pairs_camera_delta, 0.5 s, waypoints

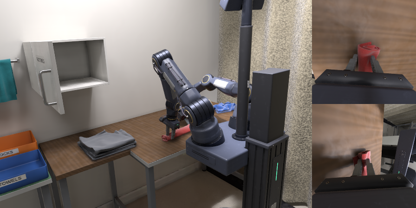R 252 145 1702, 51 76 -41, 35 -61 -71, 13. L 91 204 1543, -5 91 41, -59 -36 72, 40. Base. Camera 665, -6 -96 -28

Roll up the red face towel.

R: position x=+0 y=+0 z=+0 grip=-2 | L: position x=+0 y=+5 z=+2 rotation rx=+0.2 ry=+0.0 rz=+0.1 grip=-3 | base forward=+0 left=+0 turn_left=+0.0
